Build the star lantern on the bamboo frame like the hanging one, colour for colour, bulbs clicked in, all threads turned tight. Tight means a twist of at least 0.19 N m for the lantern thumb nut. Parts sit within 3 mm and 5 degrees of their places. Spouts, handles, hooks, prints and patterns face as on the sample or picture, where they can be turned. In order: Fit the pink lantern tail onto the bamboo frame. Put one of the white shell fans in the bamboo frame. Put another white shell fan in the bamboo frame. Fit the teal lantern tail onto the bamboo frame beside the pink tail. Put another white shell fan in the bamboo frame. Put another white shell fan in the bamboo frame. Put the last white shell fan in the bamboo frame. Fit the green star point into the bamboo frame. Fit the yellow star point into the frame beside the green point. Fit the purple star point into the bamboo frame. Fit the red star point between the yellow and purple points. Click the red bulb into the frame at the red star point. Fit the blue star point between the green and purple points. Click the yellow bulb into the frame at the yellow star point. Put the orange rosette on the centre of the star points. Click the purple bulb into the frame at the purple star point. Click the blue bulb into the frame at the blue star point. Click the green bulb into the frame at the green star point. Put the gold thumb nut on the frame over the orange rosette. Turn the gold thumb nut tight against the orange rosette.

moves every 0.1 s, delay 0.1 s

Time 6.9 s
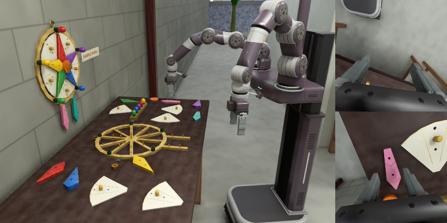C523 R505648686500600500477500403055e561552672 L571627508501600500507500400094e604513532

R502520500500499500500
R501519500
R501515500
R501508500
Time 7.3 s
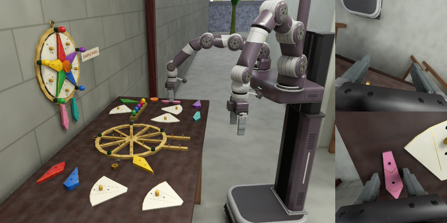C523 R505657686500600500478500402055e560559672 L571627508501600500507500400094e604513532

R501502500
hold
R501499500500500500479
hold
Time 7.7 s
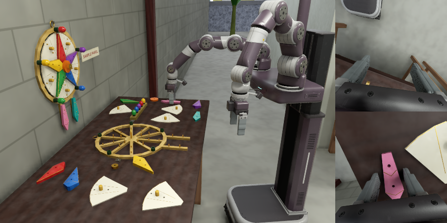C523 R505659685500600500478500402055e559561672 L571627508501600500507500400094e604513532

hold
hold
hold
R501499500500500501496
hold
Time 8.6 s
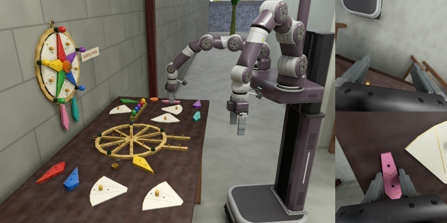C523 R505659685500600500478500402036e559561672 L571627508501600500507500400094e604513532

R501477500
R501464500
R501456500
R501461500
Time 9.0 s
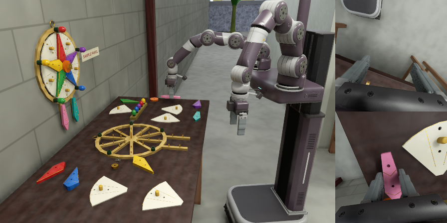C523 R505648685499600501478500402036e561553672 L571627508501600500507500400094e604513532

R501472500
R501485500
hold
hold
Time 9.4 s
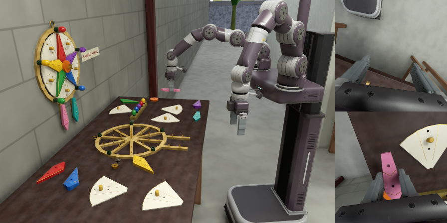C523 R505638685500600501478501402036e563545671 L571627508501600500507500400094e604513531

hold
B501502499
B504508496
B507516491
B511524485
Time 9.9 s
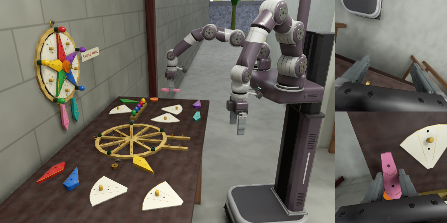C523 R506638685500600500478500402036e563545670 L570627507501600500506500400094e603513530

R500498497 B516532481
B519540477
B522546473
B525551469
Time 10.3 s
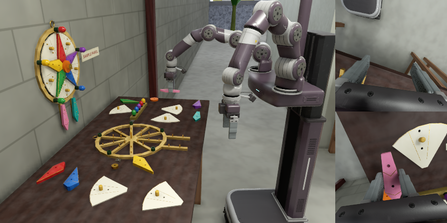C523 R504638680500600500473500404036e561545661 L559627498501600500501500400094e593514520

B528556467
B529559465
B530561464
B531562463
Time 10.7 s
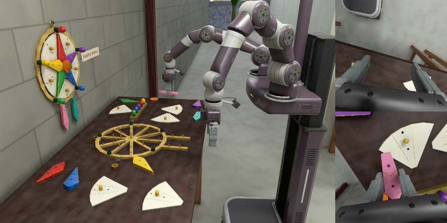C523 R502638670500600500463500407036e556545646 L538627484501600500491500400094e574514502

B531562463
B530561464
B529558465
B527554468
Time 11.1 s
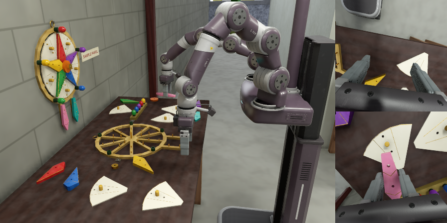C523 R497638658500600500453501412036e549545629 L513628470501600500480500402094e550513484

B524550471
B521544474
B519538477
B515531481
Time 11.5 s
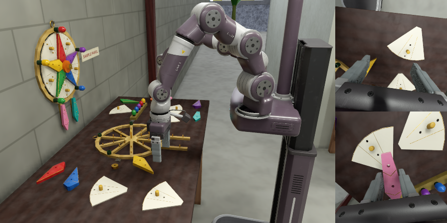C523 R492638650500600501445501416036e542545616 L491628460501600500471501404094e530513471

B511523486
B507515491
L503498501
hold
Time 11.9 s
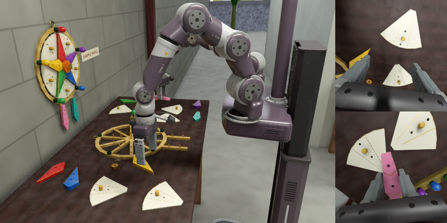C523 R490638646500600501442501419036e538545611 L480628457501600500467501406094e520513466

hold
hold
hold
hold
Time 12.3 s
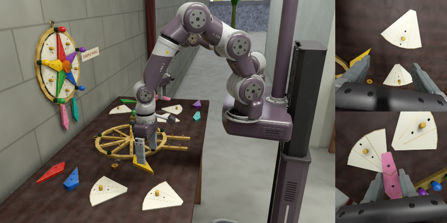C523 R491638647500600500441500419036e538545610 L481627457501600500467500406094e520513466

hold
hold
hold
R503499489500491500500
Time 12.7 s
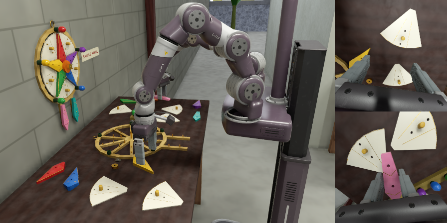C523 R490638646500600501442501419036e538545610 L480628457501600500467500406094e520513466

R505499476500480500500
R507499461500467500500
R510499449500457500500
R511499443500451500500
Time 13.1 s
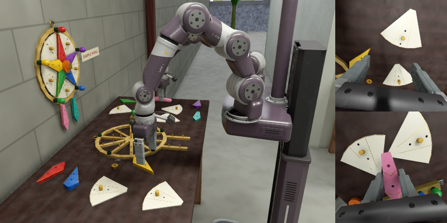C523 R491638637500600501467501406036e538539605 L480628457501600500467500406094e520513466

R512499442499449499500
R511499441499449499500
R511499441499449499500
R511499442499449500500
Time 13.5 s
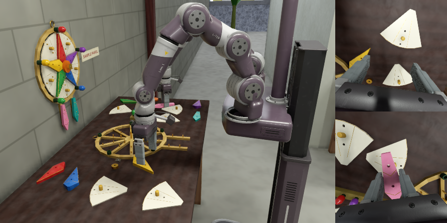C523 R495638612500600501540501408036e537530592 L480628457501600500467500406094e519513466

R511500442499449500500
R511500441500449500500
R511499441500449500500
R510499442499449500500
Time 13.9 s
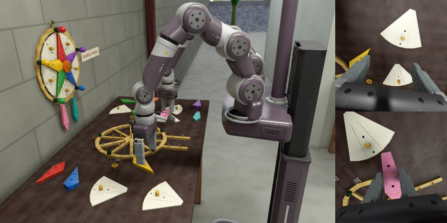C523 R498639586500600501592501461036e538525578 L480628457501600500467500406094e519513466

R510500443499449499500
R511500442499449499500
R511500442499449500500
R511500442499449500500
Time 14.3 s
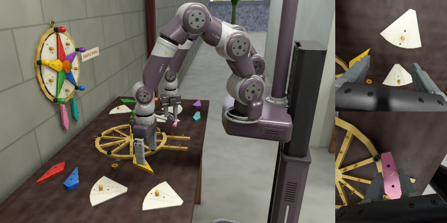C523 R502639561500600501593499537036e539523562 L480628457501600500467500406094e519513466

R510501443499450500500
R510506445499452499500
R509512451498457499500
R506518470498473500500
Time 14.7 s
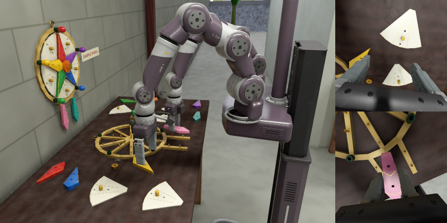C523 R505640536500600502543499590036e541524547 L480628457501600500467500406094e519513466

R502520488499489501500
R501513498
hold
hold
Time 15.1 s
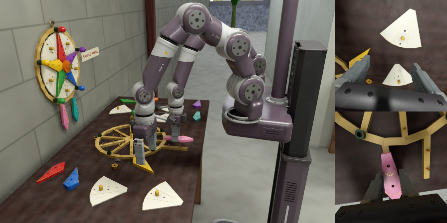C523 R506647528500600501520499598036e539530541 L480628457501600500467500406094e519513466

R501499500
R500500500
R498506500
R497512499499499500500
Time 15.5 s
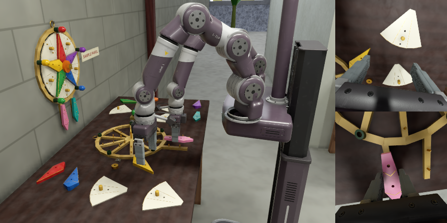C523 R506648528500600500520500598036e539530541 L480628457501600500467500406094e519513466

R498514499
R499513500
R501512501
R501511501
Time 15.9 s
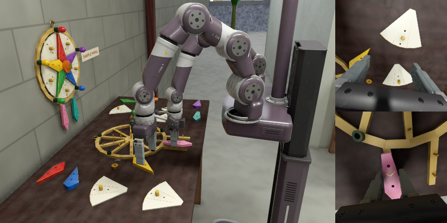C523 R505653527500600500519500598036e536535540 L480628457501600500467500406094e519513466

R501507501
hold
hold
R502501501500500500513
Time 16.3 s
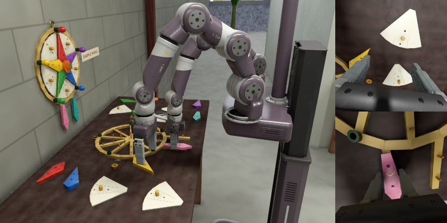C523 R505656527500600499519501598036e535538540 L480628457501600500467500406094e519513466

hold
hold
hold
R501493500 L505503496500501500460
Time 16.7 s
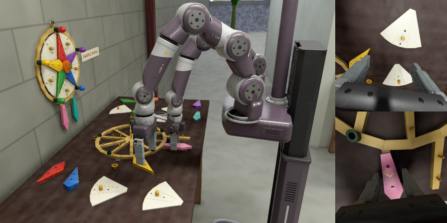C523 R505657527500600499519501598049e535538540 L480628457501600500467500406094e519513466

R501483500 L510511489500503500460
R501470503500502500500 L516523480500505501460
R501456507500505500500 L522534472499508501475
R501459522500515500486 L521537475499507501500
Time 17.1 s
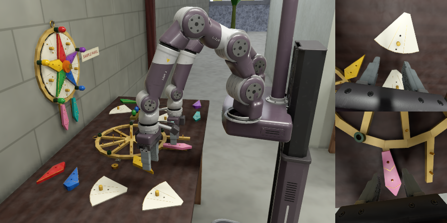C523 R505648528500600499521501598049e537533541 L485635450500600501461501408038e518516462

R502475543500530500500 L513532485499504501500
R502490559500541499500 L506521495
R502497564500544499500 L502509500499501500500
R503500564501545499500
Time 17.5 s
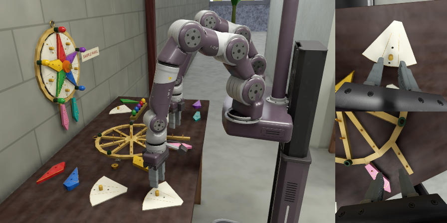C523 R506638547499600499563501578035e541522553 L489647445500600500456500410036e514525455

R503500563501545499500
R503499563501545500500
R503500564501545500500
R503501564501545499500
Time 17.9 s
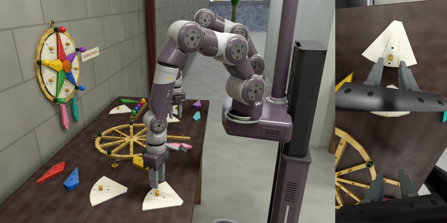C523 R507638574499600499597501523035e541521569 L489647444500600500456500410036e513525455

R503501564501545499500
R502500564501545500500
R502500564501545500500
R502500564501545500500
